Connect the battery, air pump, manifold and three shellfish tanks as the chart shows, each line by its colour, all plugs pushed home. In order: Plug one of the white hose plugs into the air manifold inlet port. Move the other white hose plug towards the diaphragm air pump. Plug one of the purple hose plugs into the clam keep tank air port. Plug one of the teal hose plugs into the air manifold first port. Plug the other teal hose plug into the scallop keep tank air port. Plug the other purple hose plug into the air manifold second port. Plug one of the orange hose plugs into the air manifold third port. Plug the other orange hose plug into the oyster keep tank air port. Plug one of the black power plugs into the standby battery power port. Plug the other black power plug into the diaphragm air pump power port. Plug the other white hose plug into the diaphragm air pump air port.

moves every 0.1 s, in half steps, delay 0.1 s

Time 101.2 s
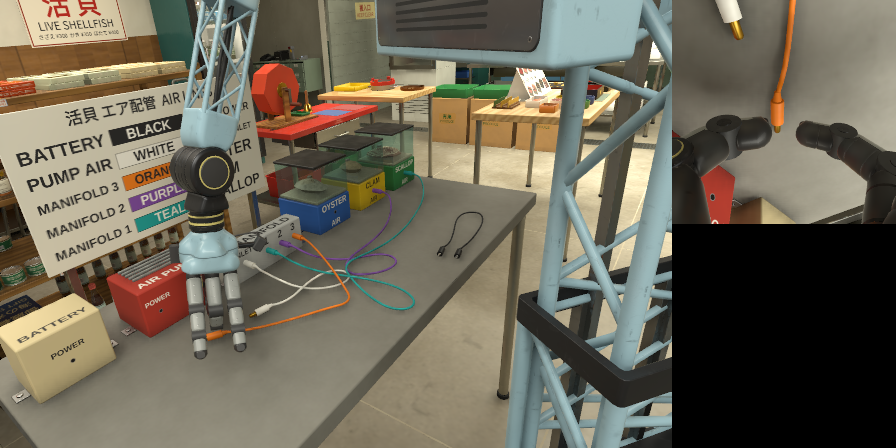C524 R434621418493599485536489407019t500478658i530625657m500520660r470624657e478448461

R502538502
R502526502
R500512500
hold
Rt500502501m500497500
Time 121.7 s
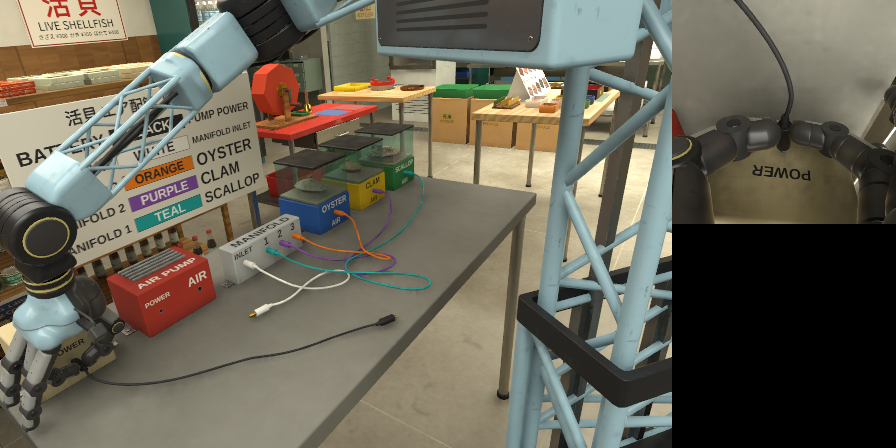C524 R386619389485597517442506419006t500485658i530595676m500514661r470594676e471493446

hold
hold
R496498504506500500500
R492496503510500499500
R490496505510500497500
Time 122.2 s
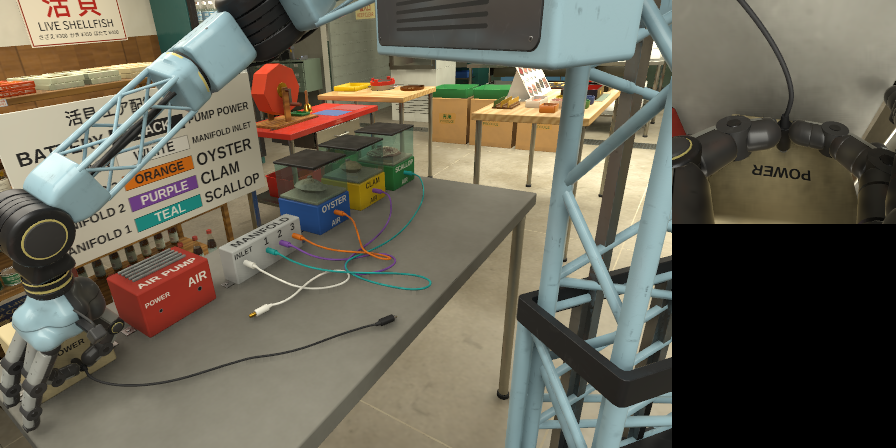C524 R386619389485597520442508419006t500485658i530595676m500514661r470594676e470493445

R487496509508500497500
R485496511
R483496513
hold
hold
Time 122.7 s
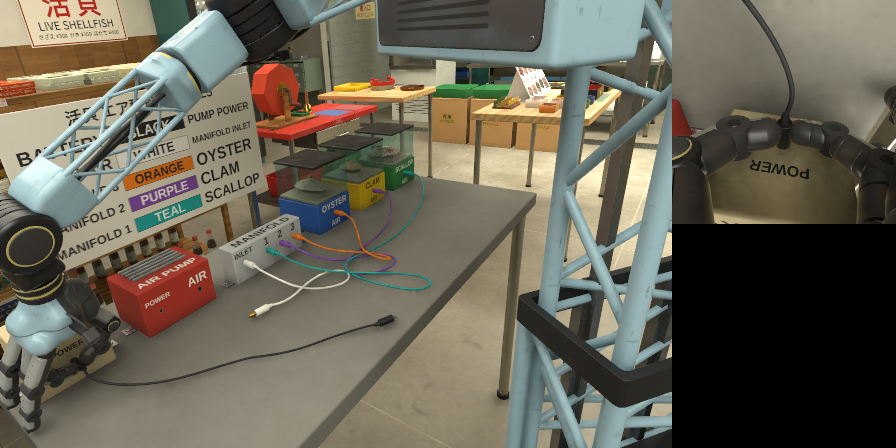C524 R385619390487596524442513419006t500485658i530595676m500514661r470594676e468492441

hold
hold
R494496506
R496498504t500513491m500479487
R498500502t500502499m500496499
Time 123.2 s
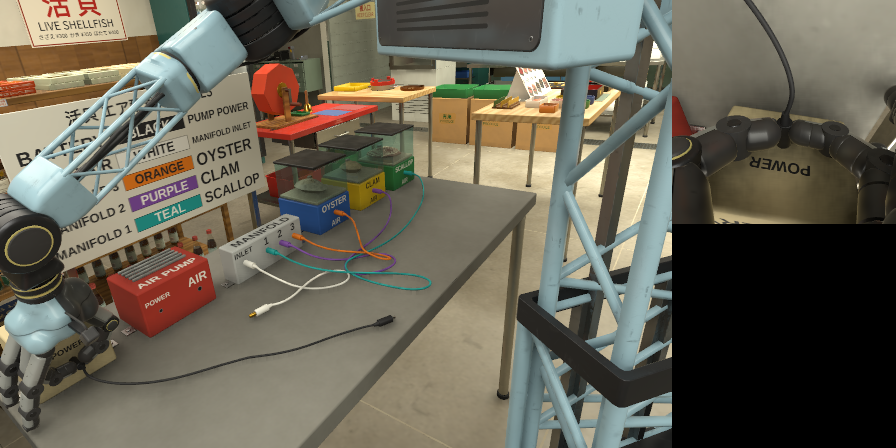C524 R384619391487596524442513419006t500485658i530595676m500514661r470594676e468492441

R502502500t500499500m500500501
R502502500500500498500m500501500
Rt500499500m500501500
Rt500498500m500501500
Rt500495500m500504500
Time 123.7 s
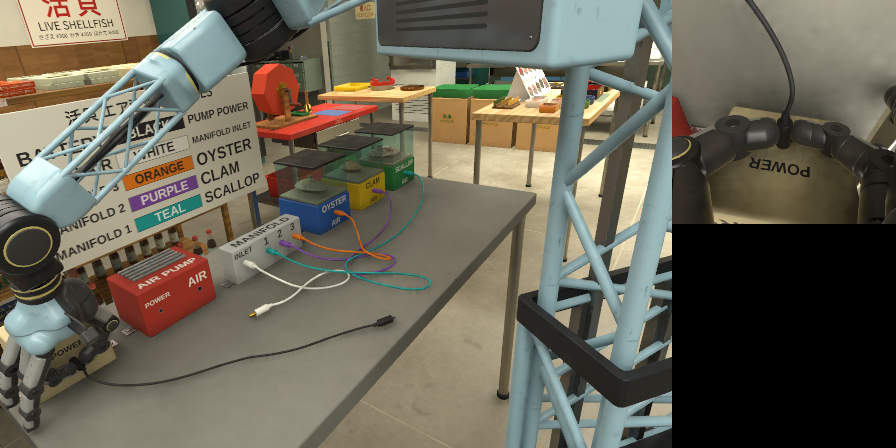C524 R384619391488596525442513419008t500484658i530595676m500515661r470594676e468492441

Rt500493500i500513493m500507499r500514493
Rt500495500i500519489r500523487
Ri500520488m500503499r500523486
Ri500517488m500500499r500518487
R509488491i500512491m500499500
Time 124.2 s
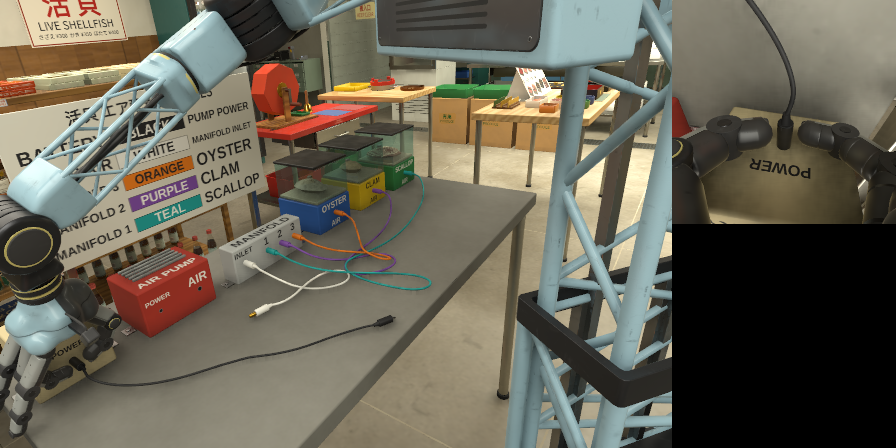C524 R384620391488596524442513419020t500478658i530614666m500522660r470617664e468492441

R521470479i500508493m500499500e503484512
R541450465m500499500e505472520
R563438454500502500500i500502498r500501499e504460524
R585442466498516500500e512460535
R603454493496532500500e528476554
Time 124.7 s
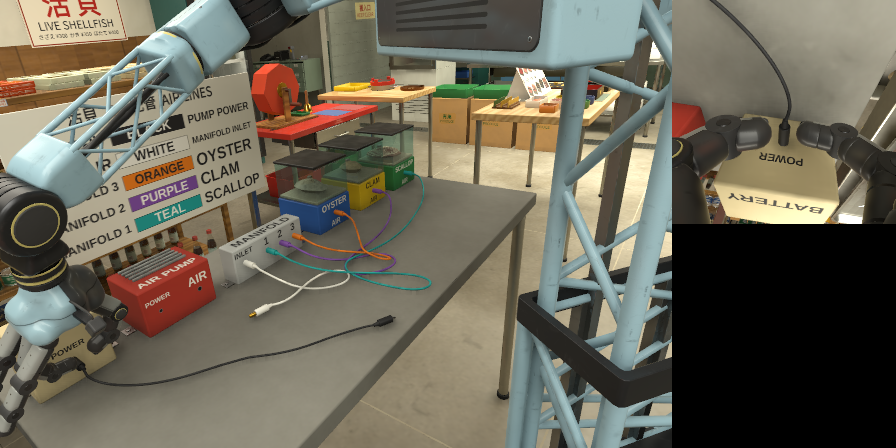C524 R397607382487596524439512422020t500477658i530624657m500520660r470624657e469484447

R615468522494546498500e545494569
R620476538494554498500e555500576
R619486544494560500500e563506579
R619494544494564502500e573520579
R619498544494566502500e579526576
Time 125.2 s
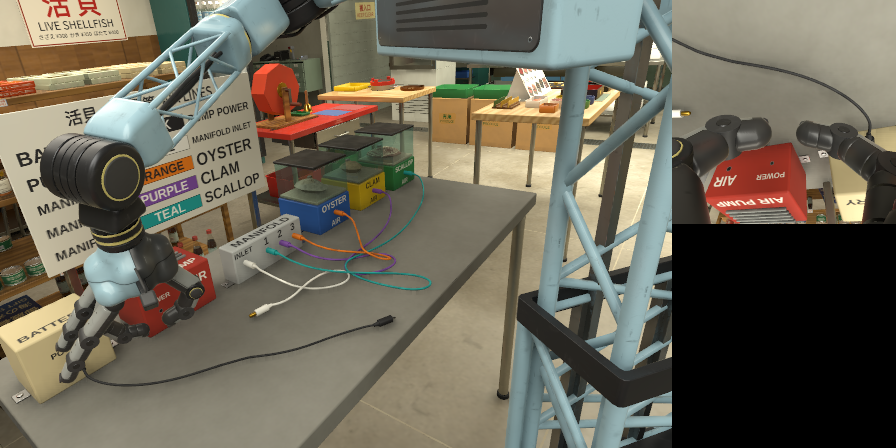C524 R425602390495597523411506454020t500477658i530624657m500520660r470624657e481484463

R617502544494568502500e583528572
R613504542494568502500e589532568
R613506542496566504500e598538565
R613510540498566504500e604540561
R615512540498566504500e610540556
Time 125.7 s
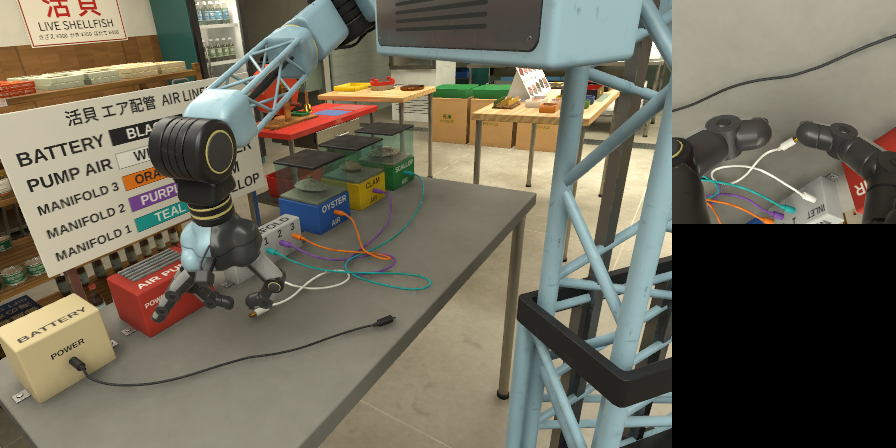C524 R455602401503598518401500514020t500477658i530624657m500520660r470624657e505491483

R615514540498564506500e621538553
R615516542500562506500e627540545
R615520540502560504500e630542537
R612522538502556504500e616518532
R610526538502552504500e594488529
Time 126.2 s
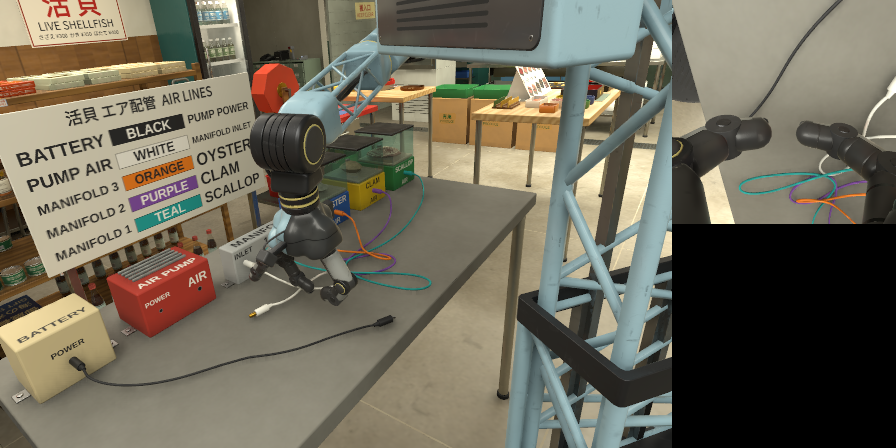C524 R486606412505599514425495566020t500477658i530624657m500520660r470624657e538502496

R609528540504548504500
R598528533502542502500
R576522525502532502500
R547514515502520500500
R520506505
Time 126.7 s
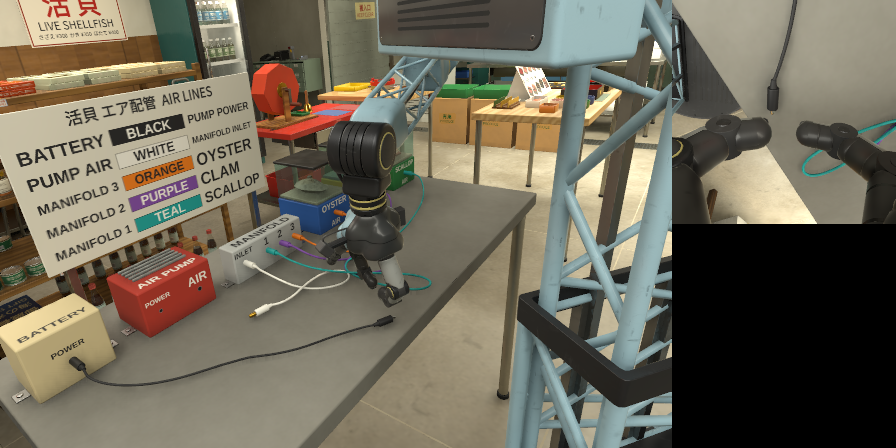C524 R511613421506599514455490589020t500477658i530624657m500520660r470624657e566503501

R504502500
hold
R500500500500500500500
R498506500
R494518496
R492530493500498500500
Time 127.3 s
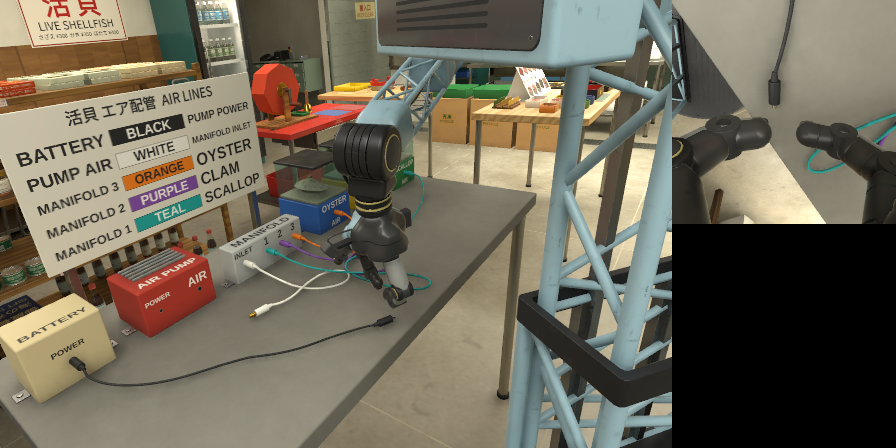C524 R512614421507599514457490590020t500477658i530624657m500520660r470624657e569503501

R491542491
R491548491500498500500e489534485
R494550494e495534486
R498544498e493522489
R498534498e482506497
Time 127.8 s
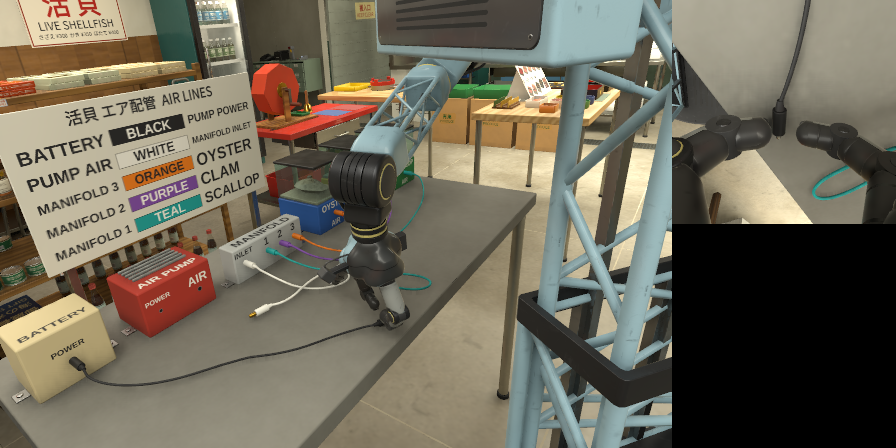C524 R510625419507599514456490589020t500477658i530624657m500520660r470624657e565511498

R500520500e480496501
R500508500
Rt500502501m500497500
Rt500503501m500495500
Rm500495500
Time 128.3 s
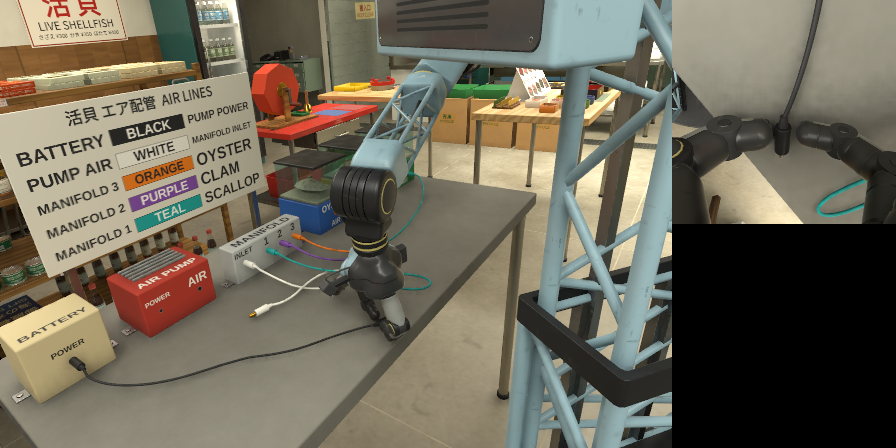C524 R510629418507599514455491589017t500479656i530624657m500519660r470624657e562511498

Rt500503502m500495500
Rm500495500
Rt500497502m500499500
Rt500504498i500497503m500489494r500497502
Rt500511493i500494505m500478485r500493506
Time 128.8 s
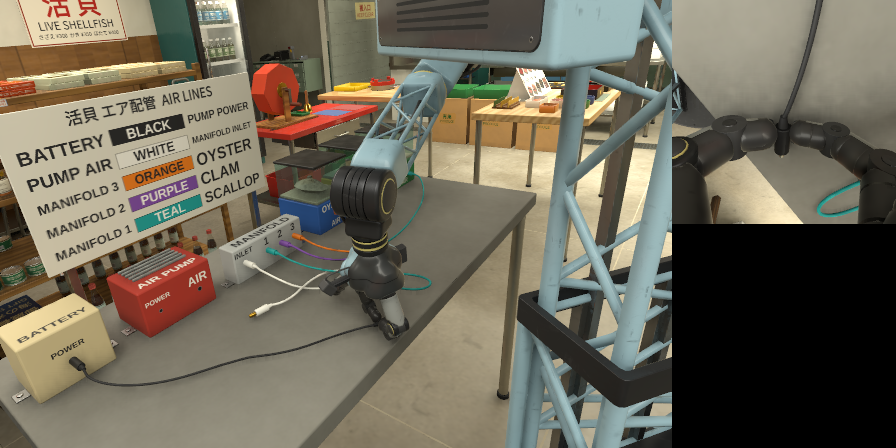C524 R510629418507599514455491589009t500482657i530624657m500515661r470624657e562511498

Rt500518489i500493506m500470477r500492506
Ri500492506m500473480r500492506
Rt500519490i500492506m500472481r500492506
Ri500492506r500492505
Ri500492505r500492505
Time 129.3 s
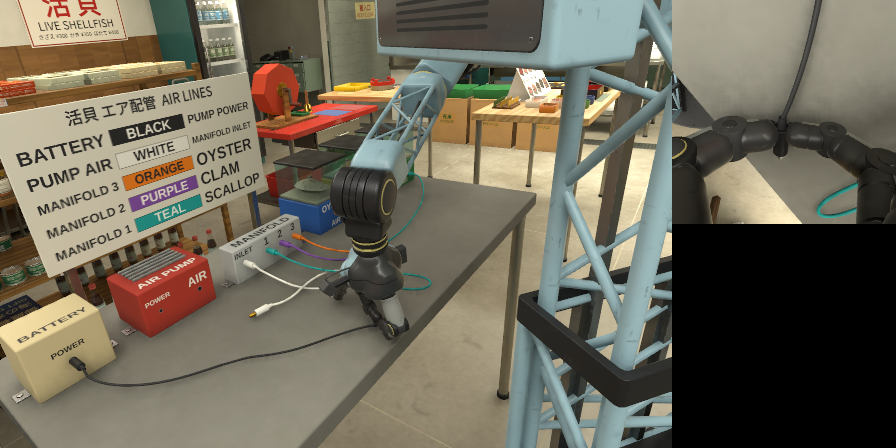C524 R510630419507599514456491589005t500483656i530614665m500512658r470613666e562511498

Ri500492505m500471480r500492505
Rt500518489i500492505r500492505
R498492500500498500500i500492505r500492504
R492468497500496500500i500492505r500491504
R472450492502486500500i500492505r500493504
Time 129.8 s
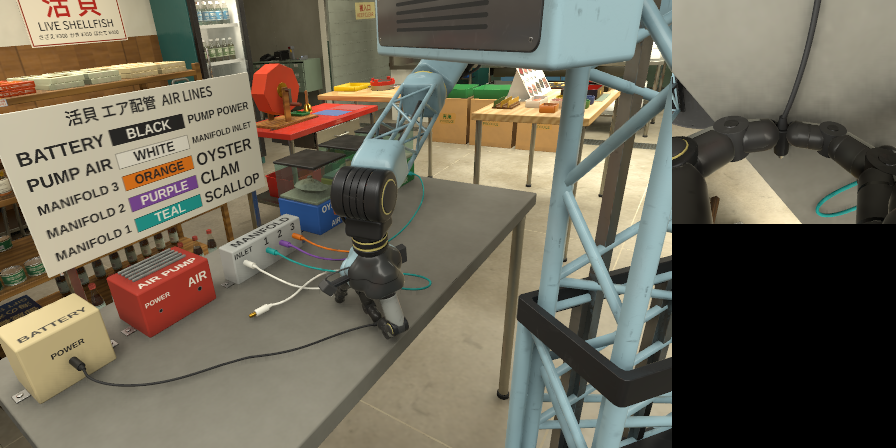C524 R510629419506599515455490589005t500484656i530607670m500512659r470602673e562511498

R441446482504464502500i500493504
R416452470504446504500
R406458465506438504500e377452485
R404462465506434506500e383448480
R404462467503434508500e395440479
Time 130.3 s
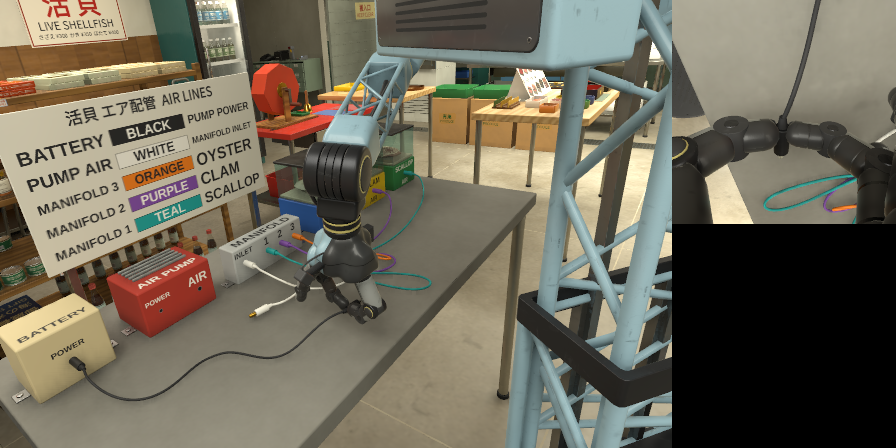C524 R493616413498598518427486567005t500484656i530598676m500512659r470595676e540500497

R402464467501434510500
R404466469501434510500
R406470475501436512500
R407476481499436516500
R409482488497436518500
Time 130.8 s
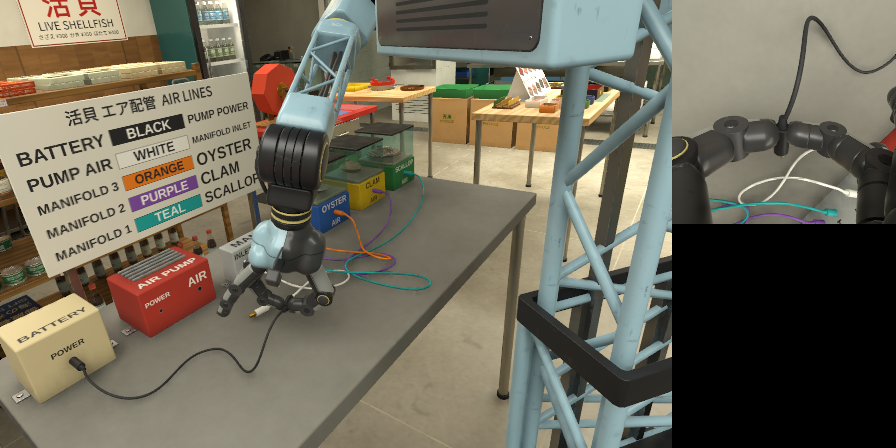C524 R466607405480597514403478513005t500484656i530597676m500512659r470595677e515482491

R410490496495436520500
R413500506492438522500
R415512518488440525500
R420522528484444527500e538498523
R429530535482448525500e556528530
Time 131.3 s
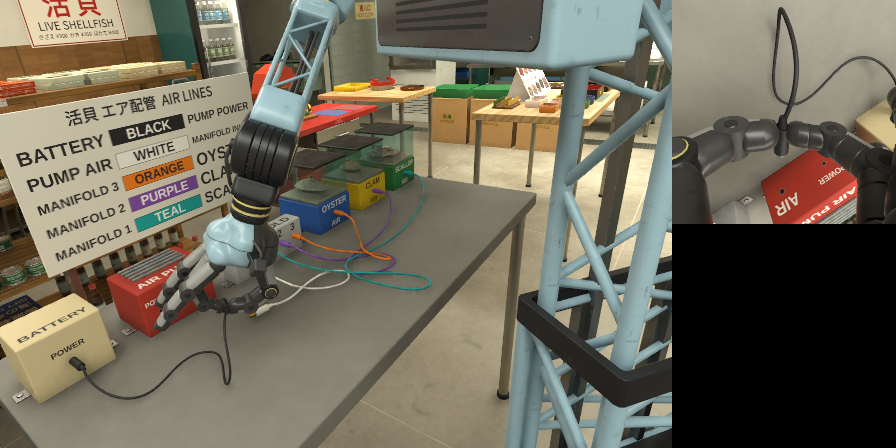C524 R442606403461592492417461459005t500484656i530597676m500512659r470595677e510469490

R437534540480452523500e550544524
R437538544480460521500e518528507
R433542547483468517500e473510484
R437538546487478511500
R449530541
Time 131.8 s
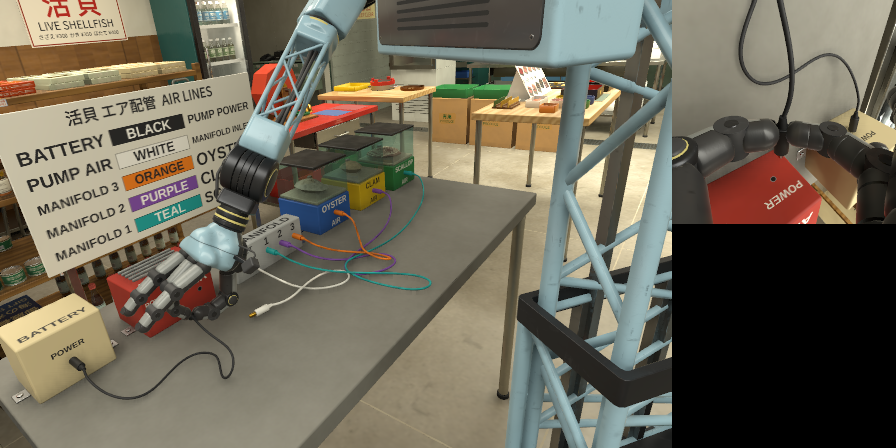C524 R423615412455580461448441438005t500484656i530597676m500512659r470595677e512473491

R470518528
R487508513
R498502504500500500500
hold
R502500500
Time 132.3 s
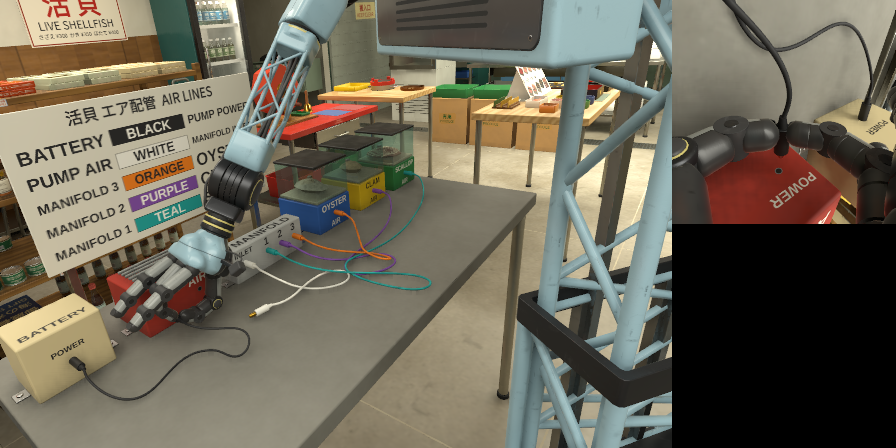C524 R415620417455578456452438438005t500484656i530597676m500512659r470595677e505472487

hold
hold
R500500502
R496500504
R494500506
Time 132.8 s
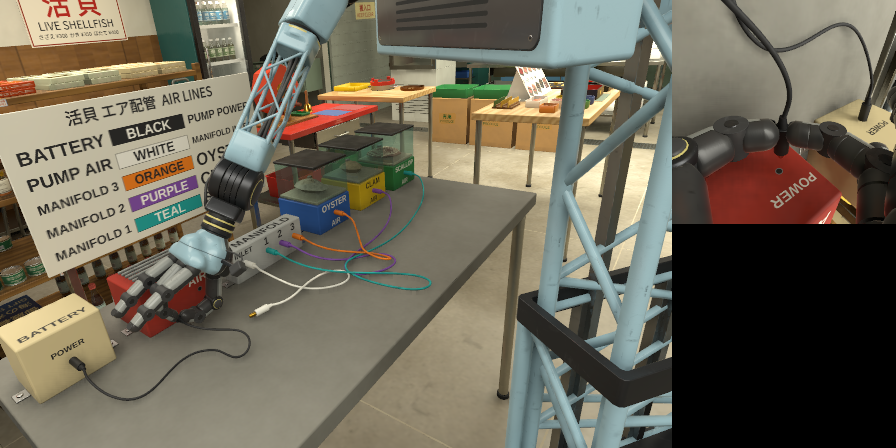C524 R415620418455578456452438438005t500484656i530597676m500512659r470595677e505472486

R494500506
R494500506
R491500507
R491500507
R491500507
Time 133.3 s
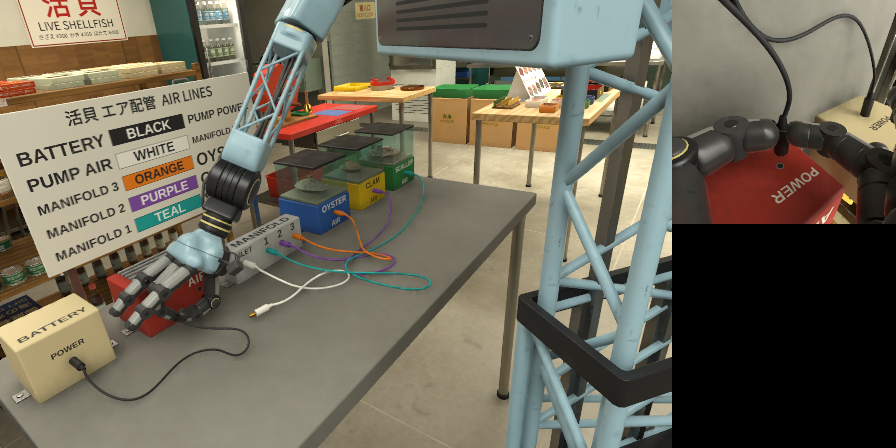C524 R413620419455578456452438438005t500484656i530597676m500512659r470595677e503471485

R494500506t500519488m500471481
R494500504
R494500504500500502500
R496500506502502504500
R498500506504504504500
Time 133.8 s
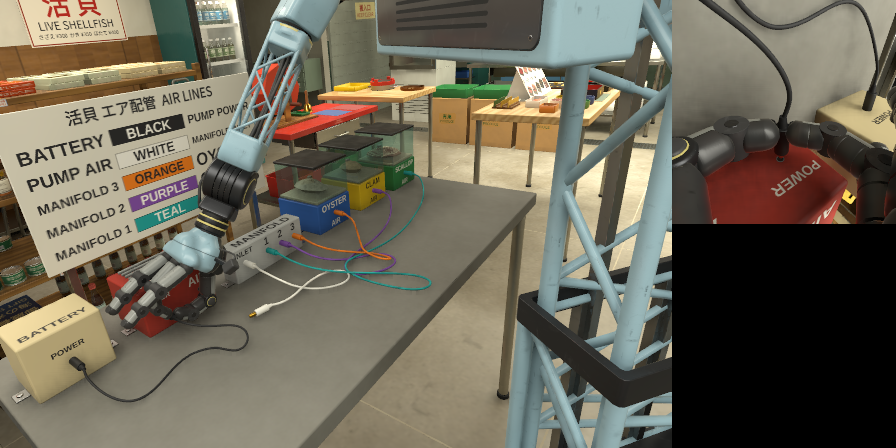C524 R411620421455578456453437438005t500484656i530597676m500512659r470595677e503472485

R496498506
R494498506
hold
hold
hold
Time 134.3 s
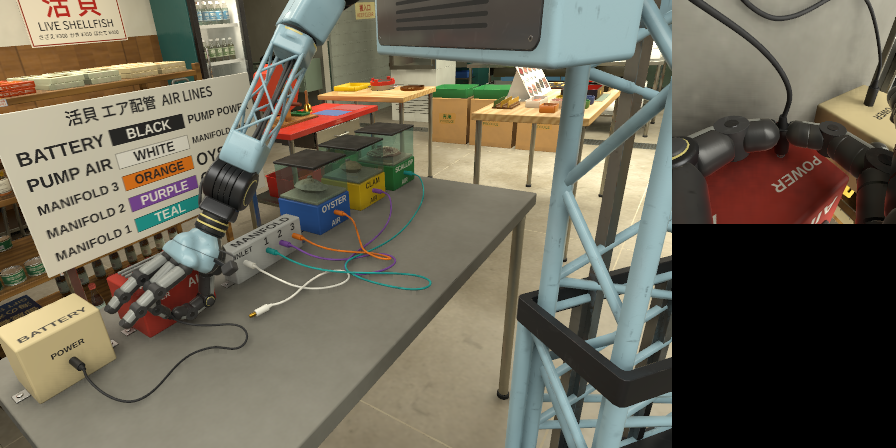C524 R410620421453578458453438438005t500484656i530597676m500512660r470595677e504473486

R498498506502502502500
R495498510
R493498512502502502500
R489498511
R487498513
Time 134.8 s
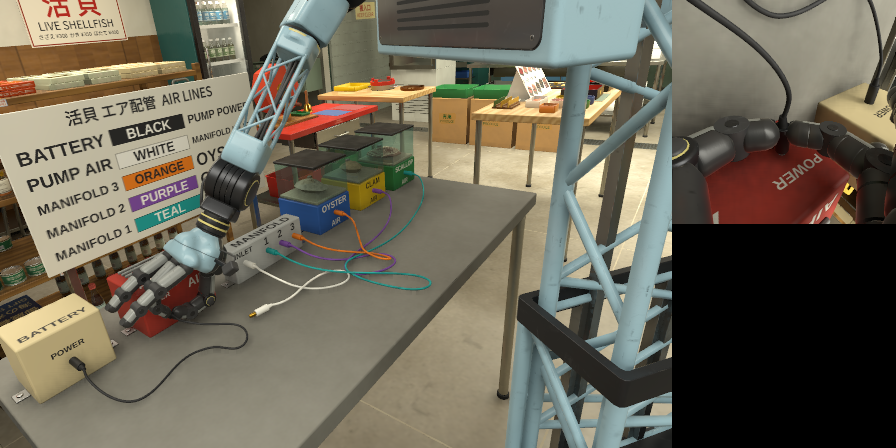C524 R410620422452577459453438438005t500484657i530597676m500512660r470595677e506475487

R485496515
hold
R489498511t500518488m500470477
hold
hold
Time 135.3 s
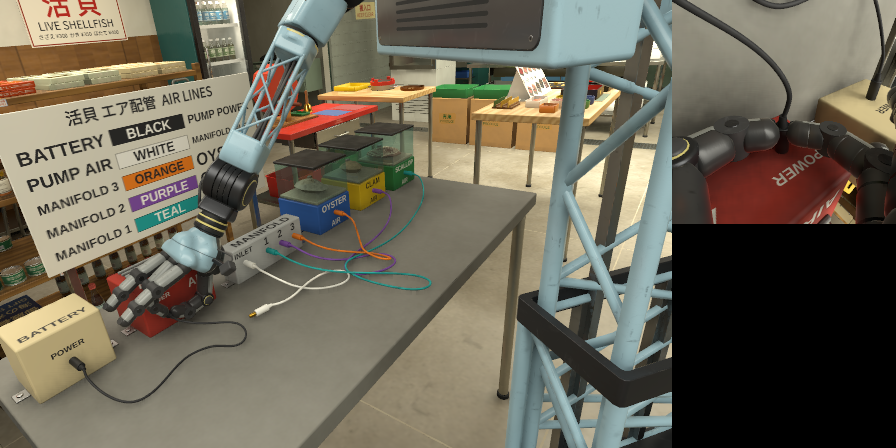C524 R409620422452577459453438438005t500484657i530597676m500512660r470595677e505474487

R496500504t500509495m500483490
R500500500t500500501m500499500
R500502500t500499500m500500501
R500502500
Rt500499499m500500499
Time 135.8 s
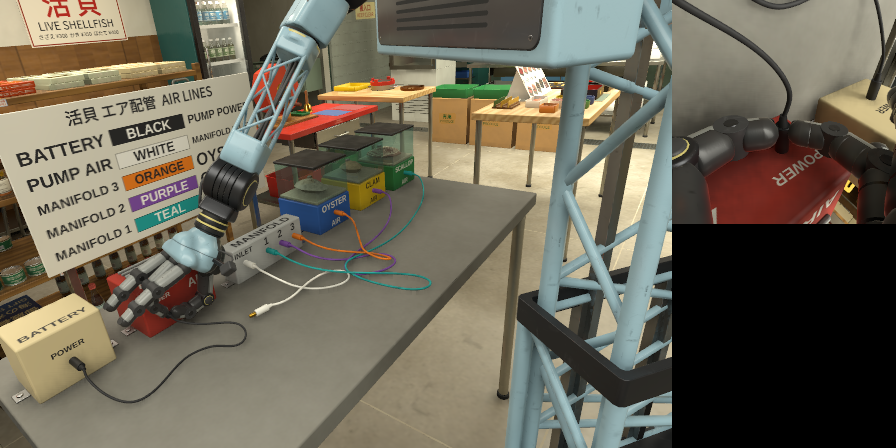C524 R409620422451577460453438438008t500483657i530597676m500514661r470595677e506475487

Rt500499499
Rt500495500i500502499m500504499r500502499
Rt500493500i500514492m500507499r500515491
Rt500495501i500520487m500507499r500521488
Rt500499501i500520487m500504500r500520487
R510490499i500514490m500500501r500515489
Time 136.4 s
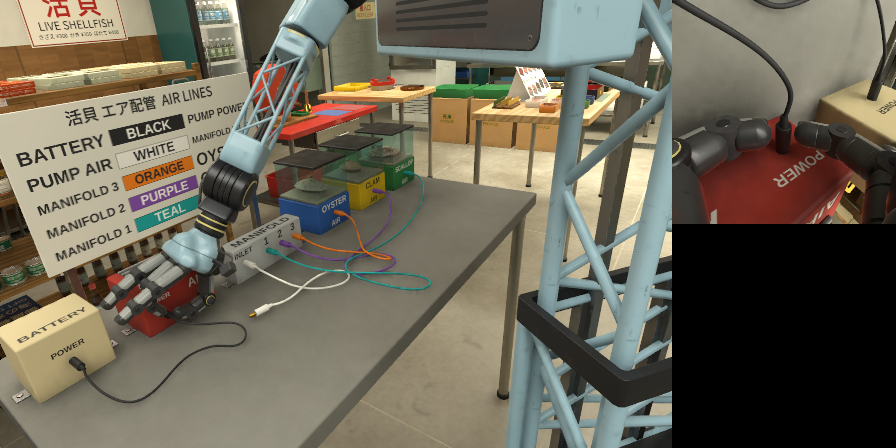C524 R409620422451578460453438438020t500477657i530608670m500520660r470607670e506475487

R528478498i500509493r500510492
R553462494i500505496m500499500r500507494
R573452487500498500500
R571456485502488498500i500502498r500501499
R558470496508476495500
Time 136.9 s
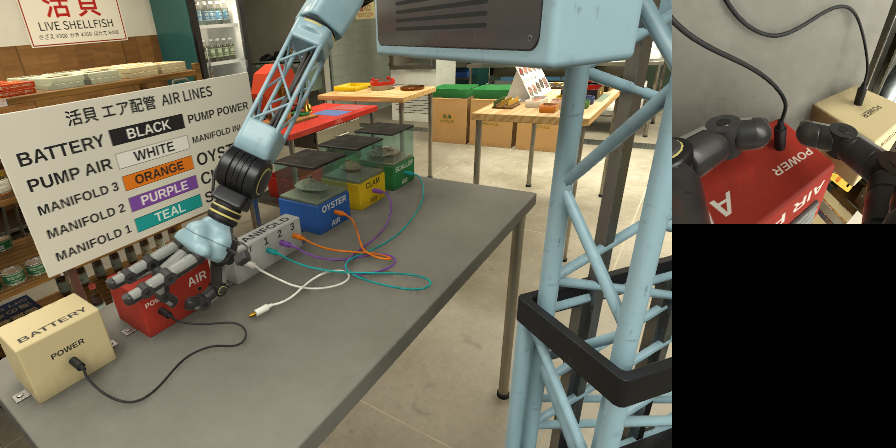C524 R419613421451578460453438437019t500477658i530623659m500520660r470622660e516471493

R544480505511468491500i500502498r500503497
R535486511513464489500i500503497r500504497e393378424
R531492516515460491500e386392408
R527498518517458491500r500503497e391412400
R525500520521452491500e397428395
